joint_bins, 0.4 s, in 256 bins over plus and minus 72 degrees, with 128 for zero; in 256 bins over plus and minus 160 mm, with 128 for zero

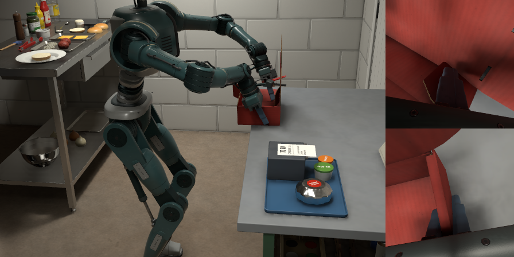R joints 79 37 -99 105 -129 71 -101, 512 -133 22, 45 -1 -89, -2 -100 0, 9. L joints 78 37 -94 95 -106 48 -115, 538 69 38, 33 -42 -85, 2 90 -44, 0. Torso joints 413. Base. Camera 532 -1845 757, -16 90 -41, 99 16 -4

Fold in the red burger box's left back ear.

128 128 128 128 128 128 128 0 128 128 128 128 128 128 128 0 128 128 128 128
